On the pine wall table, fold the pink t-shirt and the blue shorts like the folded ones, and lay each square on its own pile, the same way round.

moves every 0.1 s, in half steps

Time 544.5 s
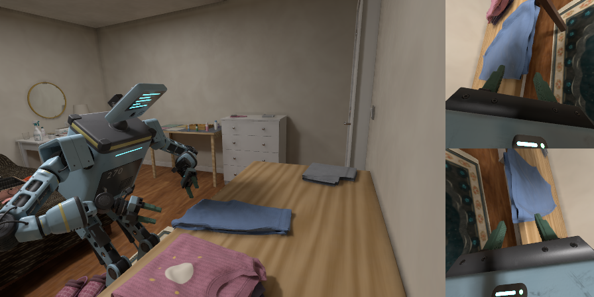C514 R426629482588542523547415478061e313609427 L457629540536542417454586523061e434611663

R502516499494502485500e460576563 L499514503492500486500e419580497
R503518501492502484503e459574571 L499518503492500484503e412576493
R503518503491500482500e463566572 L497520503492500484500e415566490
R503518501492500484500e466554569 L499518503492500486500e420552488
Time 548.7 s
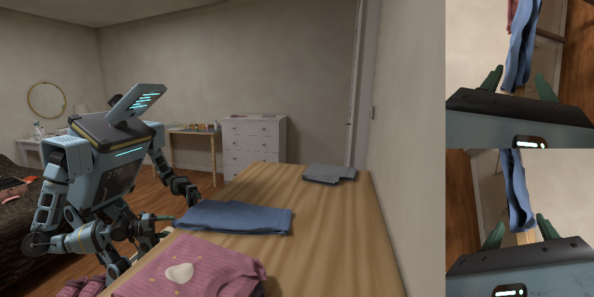C514 R443641483598507517508400496067e312642464 L465640528547508412492600504067e400644642

R509502501 L505502492e501504491
Le499502496
hold
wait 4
L501500502
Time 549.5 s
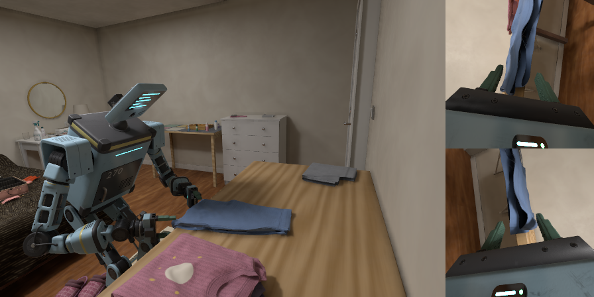C514 R444641483598507517508400497067e313642464 L465640527547507412492600504067e400644641

hold
hold
hold
R502498499499500498492 L502498499499500498492
R503498497499500496485e501506508 L504498499499500496485
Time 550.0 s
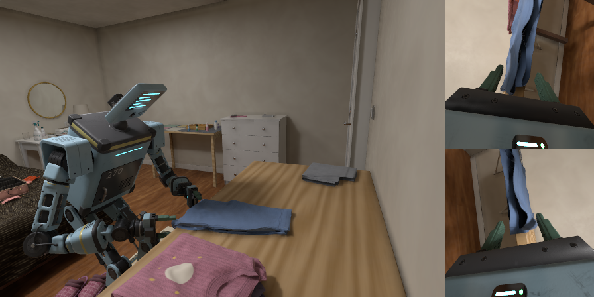C514 R444641483598507517508400497061e313642464 L465640527547507412492600503063e400644641

R503496497499500496500e502506510 L504498499499500496500e499502496
R504496499499500496490 L501496497499500496492e495502493
R504494499499502496490 L501496497499500496500e496502495
R502496499499502498493 L502496499499500498493e496502495
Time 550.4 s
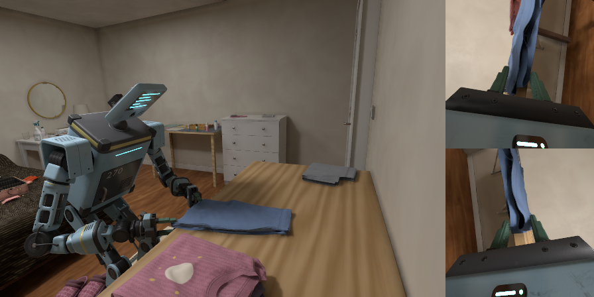C514 R445640482598504517505400498042e313643465 L466640527547504412495600502044e399645640

R500494500499500498500 L500496500499500498500e494504496
R500494500499500498492e501502504 L500494500499500498490e494502496
R502494499e501504508 L500496500499500498492e494502496
R502492499500500500493e501504508 L500496500499500498493e496502495
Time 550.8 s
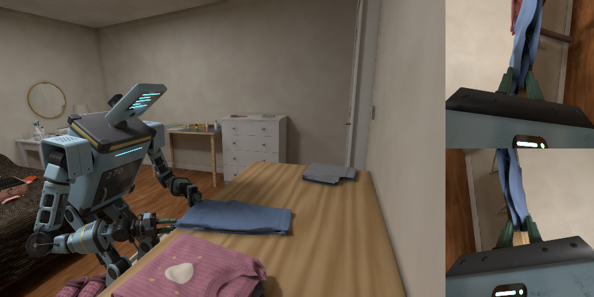C514 R445639482599503517504400498027e313643466 L466638527547503412496600502027e398645639

R500494500e500502504 L500496500e497502497
R500494500499500498492e499502503 L500494500500500500490e499500498
R500494500e501500502 L500496500
R500496500500500500493e501500502 L502498499
